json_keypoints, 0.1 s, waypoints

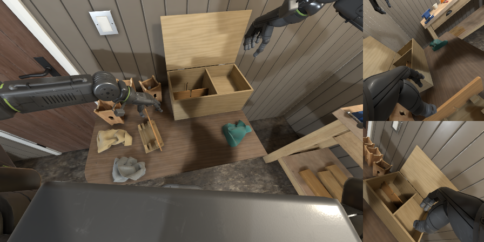R 543 -205 402, 0 0 -100, 92 40 0, 30, tips 13 18 104, 17 61 105, 4 61 105, -11 61 102, -23 63 92. L 432 156 182, 0 0 -100, -47 88 0, 58, tips 13 -7 105, 20 -86 105, 5 -69 105, -8 -33 55, -18 -33 50. Base. Head 3 57. Camera 123 4 611, 54 3 -84, 5 -100 0
{"right": {"points": [542.9, -205.2, 521.9, 520.0, -215.1, 401.8, 566.3, -195.0, 402.0], "thumb": [12.6, 17.9, 104.5], "index": [17.3, 60.8, 105.0], "middle": [3.7, 61.2, 105.2], "ring": [-10.9, 61.2, 102.4], "little": [-23.4, 63.1, 91.6]}, "left": {"points": [431.8, 156.1, 301.6, 413.8, 190.0, 181.4, 450.3, 121.6, 181.7], "thumb": [12.8, -7.1, 104.7], "index": [19.7, -86.0, 105.4], "middle": [4.8, -68.5, 105.3], "ring": [-8.0, -33.5, 55.3], "little": [-18.0, -32.7, 50.4]}, "base": [0.0, 0.0, 0.000], "head": [0.051, 1.002]}

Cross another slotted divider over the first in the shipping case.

{"right": {"points": [542.2, -205.8, 521.8, 520.1, -214.7, 401.5, 566.4, -195.3, 402.0], "thumb": [12.6, 18.2, 104.4], "index": [18.3, 60.9, 105.0], "ring": [-10.8, 60.8, 102.3], "little": [-24.3, 63.5, 91.8]}, "left": {"points": [422.9, 159.8, 284.0, 408.4, 189.7, 163.9, 437.5, 129.1, 164.1], "thumb": [12.8, -16.1, 104.7], "index": [19.8, -87.6, 105.3], "middle": [5.8, -63.5, 105.3], "ring": [-8.1, -33.6, 55.2], "little": [-17.6, -32.4, 49.8]}, "head": [0.051, 0.997]}
